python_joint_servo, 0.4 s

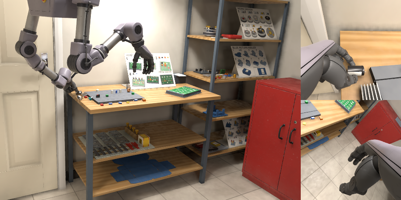R joints -15 3 140 0 -100 0, 313 -288 283, -21 -5 -98, 98 0 -21, 60, tips 15 9 125, 24 84 126, 5 84 125, -14 85 122, -36 84 110. L joints -21 6 71 -62 -29 153, 336 368 16, 60 -15 -79, -10 -99 12, 8, tips 14 -31 124, 22 -65 125, 5 -44 66, -11 -40 58, -27 -38 54. Torso joints 659. Base. Camera -751 -1412 564, 69 67 -27, 71 -70 6
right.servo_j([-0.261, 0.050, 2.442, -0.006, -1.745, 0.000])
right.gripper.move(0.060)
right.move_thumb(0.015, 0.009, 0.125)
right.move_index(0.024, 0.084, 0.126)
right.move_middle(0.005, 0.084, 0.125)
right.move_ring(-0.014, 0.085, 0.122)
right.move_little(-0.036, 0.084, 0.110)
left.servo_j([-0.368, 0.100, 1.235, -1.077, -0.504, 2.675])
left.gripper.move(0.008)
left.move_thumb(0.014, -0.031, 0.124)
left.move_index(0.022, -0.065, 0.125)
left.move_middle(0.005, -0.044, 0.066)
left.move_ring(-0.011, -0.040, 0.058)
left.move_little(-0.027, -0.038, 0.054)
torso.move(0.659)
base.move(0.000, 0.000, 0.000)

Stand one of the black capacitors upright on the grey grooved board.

right.servo_j([-0.260, 0.047, 2.442, -0.008, -1.745, -0.003])
right.move_ring(-0.015, 0.086, 0.122)
left.servo_j([-0.415, 0.088, 1.389, -0.962, -0.563, 2.486])
left.gripper.move(0.000)
left.move_thumb(0.017, -0.046, 0.119)
left.move_index(0.021, -0.051, 0.120)
left.move_middle(0.005, -0.045, 0.063)
left.move_ring(-0.011, -0.041, 0.057)
left.move_little(-0.027, -0.039, 0.051)
